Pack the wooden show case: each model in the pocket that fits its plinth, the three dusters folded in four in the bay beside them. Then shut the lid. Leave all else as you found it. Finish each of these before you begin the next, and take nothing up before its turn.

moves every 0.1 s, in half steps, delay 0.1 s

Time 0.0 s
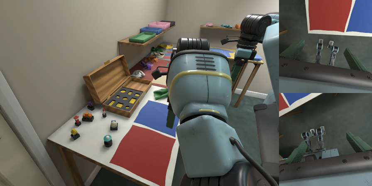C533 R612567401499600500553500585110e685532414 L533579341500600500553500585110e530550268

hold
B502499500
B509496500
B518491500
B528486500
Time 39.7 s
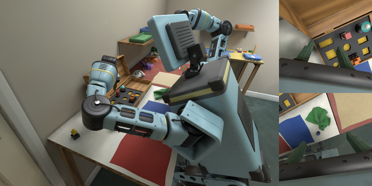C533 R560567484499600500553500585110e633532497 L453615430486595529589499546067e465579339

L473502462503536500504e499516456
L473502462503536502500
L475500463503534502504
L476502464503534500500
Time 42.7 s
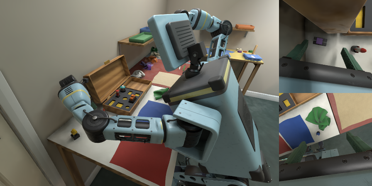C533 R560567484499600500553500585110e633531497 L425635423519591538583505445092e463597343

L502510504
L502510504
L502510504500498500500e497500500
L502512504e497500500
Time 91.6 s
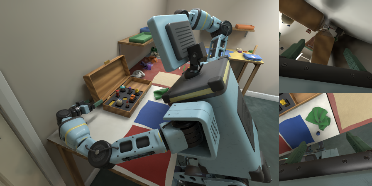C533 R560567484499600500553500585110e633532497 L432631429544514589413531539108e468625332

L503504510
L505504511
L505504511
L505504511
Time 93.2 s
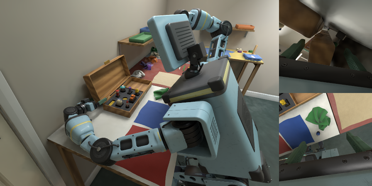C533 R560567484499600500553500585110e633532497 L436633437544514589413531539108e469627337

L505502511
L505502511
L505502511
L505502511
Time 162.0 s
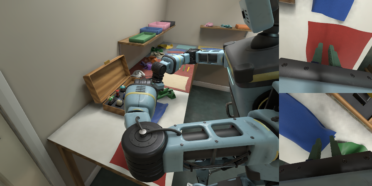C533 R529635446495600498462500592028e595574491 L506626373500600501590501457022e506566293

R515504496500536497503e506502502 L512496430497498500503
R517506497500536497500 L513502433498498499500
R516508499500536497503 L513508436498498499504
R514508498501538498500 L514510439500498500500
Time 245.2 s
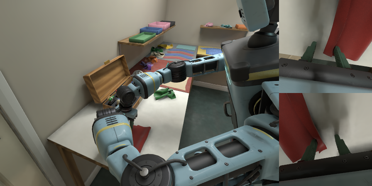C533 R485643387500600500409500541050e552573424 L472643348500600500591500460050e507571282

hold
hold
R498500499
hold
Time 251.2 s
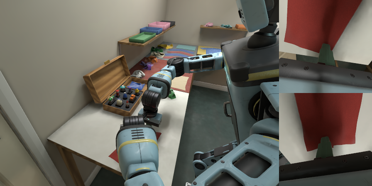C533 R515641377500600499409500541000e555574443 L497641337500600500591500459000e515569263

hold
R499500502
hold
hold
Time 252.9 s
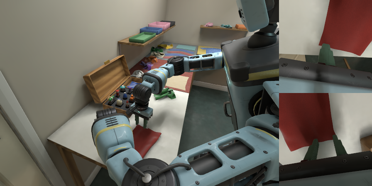C533 R504643389501600500415501552040e556575446 L472643344501600500585499447000e508570279

R497506505
L497502500
hold
hold
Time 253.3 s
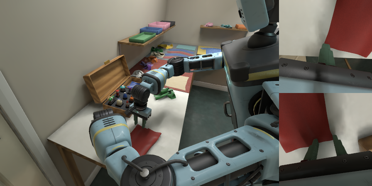C533 R504644390500600500415500552040e556576446 L470644345500600500585500447000e508571280

R500502500
R502512501
R503522500
R503522500
R500518500
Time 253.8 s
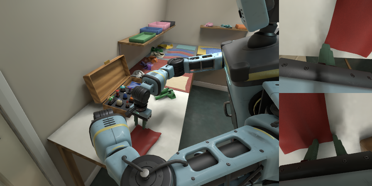C533 R504647390500600500415500552040e556577445 L470644345500600500585500447000e508571280

R500516500500502500500
R502512501500500500490
R502510501500500500490
R502508501500500500490
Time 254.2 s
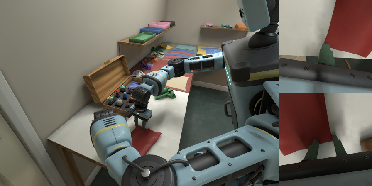C533 R504647390499600500415499552030e556577446 L470644345500600500585500447000e508571280

R500508500500500500490
R500508500500500500490
R499506502501500498490
R500508503501500498491
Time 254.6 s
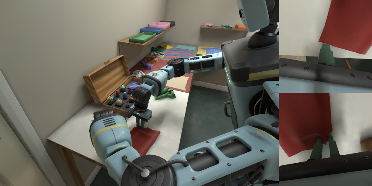C533 R504647390499600500415499552013e556577445 L470644345500600500585500447000e508571280

R500508503500500500494
R500506503500500500495
hold
R499508502
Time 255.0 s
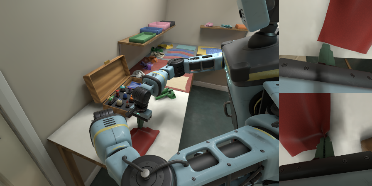C533 R504647390500600500415500552002e556577446 L470644345500600500585500447000e508571280

hold
hold
hold
hold
hold
hold
R499506502
hold
hold
R500508503
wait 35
L505500513500506500520
L512498525502510501540
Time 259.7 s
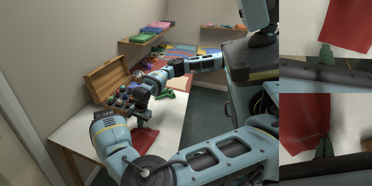C533 R504647390500600500415500552002e556577445 L470644345500600500585500447000e508571281

L511500520502508501500
L504506505
L500506500
hold
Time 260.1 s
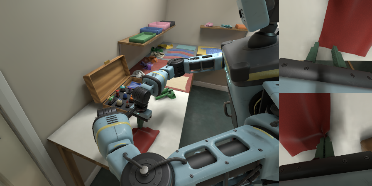C533 R504647390500600500415500552002e556577445 L472645348500600500582500443040e507571282

hold
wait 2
L497500500
hold
hold
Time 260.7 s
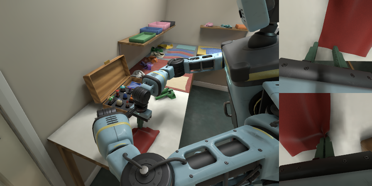C533 R504647390500600500415500552002e556577445 L472644348500600500582501443040e507571282

hold
L500508500
L500516500498500499500
L500522500
L498520499
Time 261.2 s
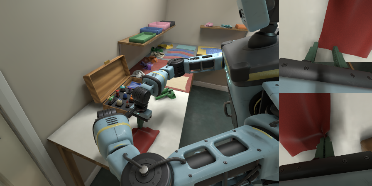C533 R504647390500600500415500552002e556577445 L472647348500600500582500443040e507573283

L500516500
hold
L501514498498500499490
L501512498498500499490
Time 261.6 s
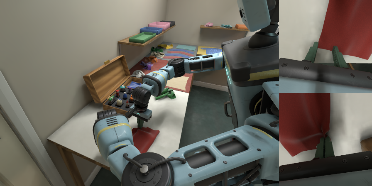C533 R504647390500600500415499552002e556577445 L472647348500600500582500443035e507573283

L501510498500500500490
L501510498500500500490
R499506502 L501510498498500499490
L501510498498500499490
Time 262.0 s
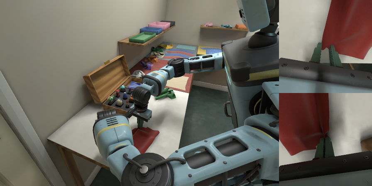C533 R504647390500600500415500552002e556577445 L472647348500600500582500443016e507573283

L501508498500500500492
L501508498500500500494
hold
L498510499498500499495
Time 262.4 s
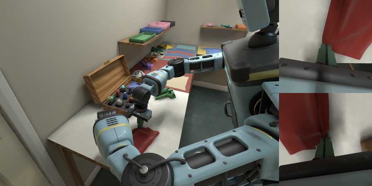C533 R504647390500600500415500552002e556577445 L472647348500600500582500443003e507573283

hold
hold
L501510498500500500500
hold
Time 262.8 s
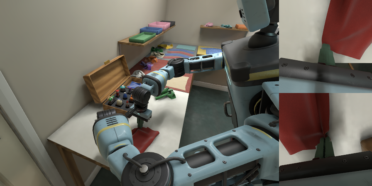C533 R504647390500600500415500552002e556577445 L472647348500600500582500443000e507573283

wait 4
L498502499
L498494499500500500520
L500486500500500500500
L500482500500500500540
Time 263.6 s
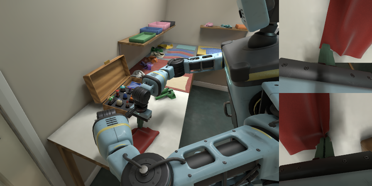C533 R504647390500600500415500552002e556577445 L472646348500600500582500443006e507572282

L500490500500500500529
hold
hold
hold
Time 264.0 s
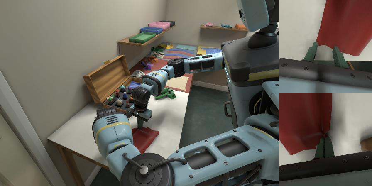C533 R504647390500600500415500552002e556577445 L472644348500600500582500443042e507572282

hold
L499506502498500499504
L497516505
L495524507
L497522505
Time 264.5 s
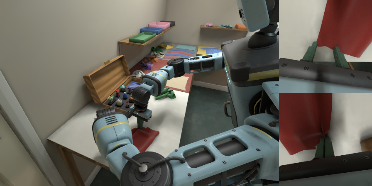C533 R504647390500600500415500552002e556577445 L472647349500600499582499443046e507573284

L499516502
hold
L500514500500500500490
L500512500500500500490
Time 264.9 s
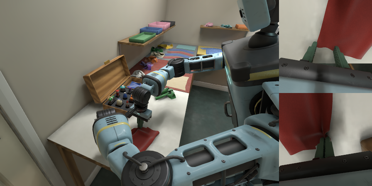C533 R504647390500600500415500552002e556577445 L471647349500600499582499443037e507573284

L501510498500500500490
L501510498500500500490
L498508499500500500490
L498508499500500500490
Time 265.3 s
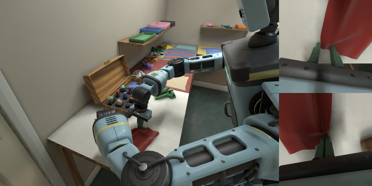C533 R504647390500600500415500552002e556577445 L472647349501600499582499443018e507573284

L498508499502500501491
L500508500502500501491
L498508499500500500495
hold
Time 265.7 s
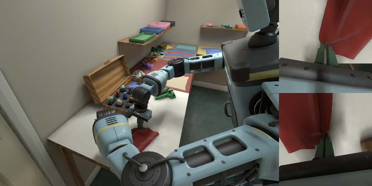C533 R504647390500600500415500552002e556577445 L472647349501600500582499443002e507573284

hold
hold
hold
L498510499
hold
L498508499
hold
hold
hold
hold
hold
hold
hold
hold
L498510499
hold
L498508499
hold
hold
hold
hold
hold
hold
hold
hold
L498510499
hold
L498508499
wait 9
L498510499
hold
L498508499
hold
hold
hold
hold
hold
hold
R500500500 L500502497
R504490498 L502492497
R509470494 L506472492
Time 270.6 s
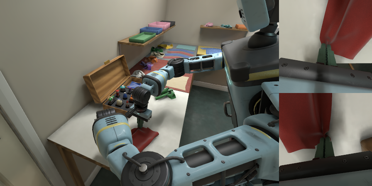C533 R504646390500600500415500552002e556577446 L472646349501600500582499443002e507573283

R515452489500502500500 L511454488
R524450483500508500500 L516448484502506501500
R530454477498514499500 L518452481500510500500
R534460475498518499500 L519458479500514500500
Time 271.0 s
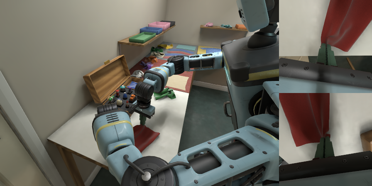C533 R509636386500600500418500557002e556573448 L475636346500600500580500440002e508569277

R537464475500518500500 L519464479500516500500
R541466473501520498500 L520466478500516500500
R542468471500520497500e496486499 L524468473500514500500
R542472468500514497500 L526472470500510500500
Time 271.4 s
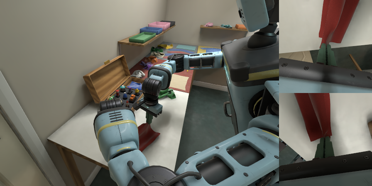C533 R517628381500600500427500568002e555571449 L480629341500600500573500431002e510565270

R540476467500508500500 L530476467500506500500e516480463
R542484464 L534482462
R542490461 L536490459
R543500459 L537502458
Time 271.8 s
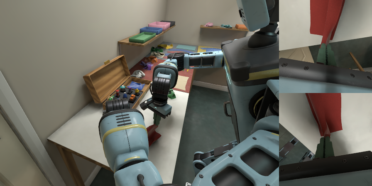C533 R526624373499600499430500571002e554569446 L487624334500600501570501429002e515562262

R541508458501500498500 L537508458
R538516463 L534516462
R531518473 L527518468
R524516480 L519516477
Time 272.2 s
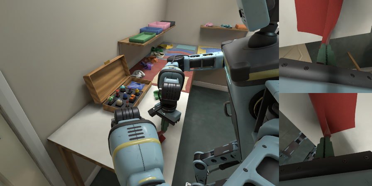C533 R534626365499600500430500571002e554572441 L494627326500600501570501429002e520562254

R515514486 L513512482
R507508493 L505508489
R503504500
hold
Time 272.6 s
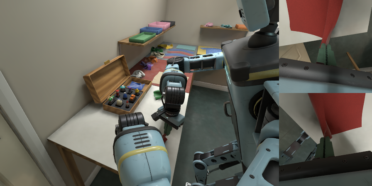C533 R536628363499600499430500571002e553573439 L497628324500600501570501429002e522562251

hold
R502502501
L497502500499500502500
R500502503
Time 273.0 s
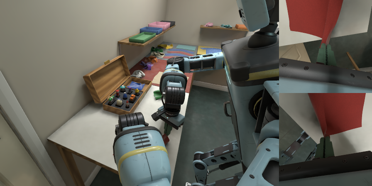C533 R536628363499600499430500571002e553573439 L497628324500600501570501429002e522563251

R497504508 L493504503
R490508515501498498500 L489506509
R482512522501496498500 L483510517497496500500
R476514527501496498500 L477512523
